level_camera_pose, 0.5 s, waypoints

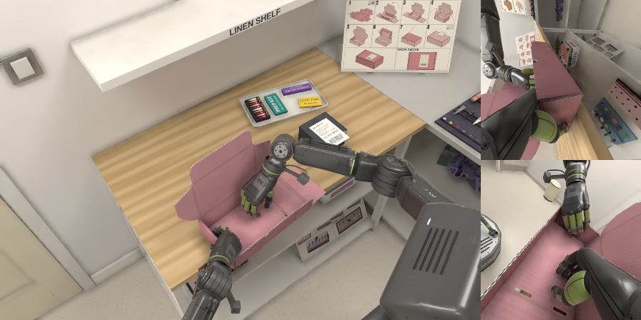R 7 1047 679, 4 100 4, -78 5 -62, 24, tips 15 27 124, 21 67 126, 4 67 125, -12 67 122, -28 69 109. L -125 1039 556, -51 64 57, -75 -1 -66, 6, tips 14 -36 124, 21 -56 124, 4 -57 124, -12 -61 121, -27 -56 110. Base. Camera 1846, -4 77 64, 100 6 0
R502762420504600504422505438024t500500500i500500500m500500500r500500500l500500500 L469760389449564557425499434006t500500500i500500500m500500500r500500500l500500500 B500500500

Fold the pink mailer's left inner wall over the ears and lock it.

R502763420506600504422507438030i501509502m500502501 L468763389448563557425497434001t503490497i500503498m501501500
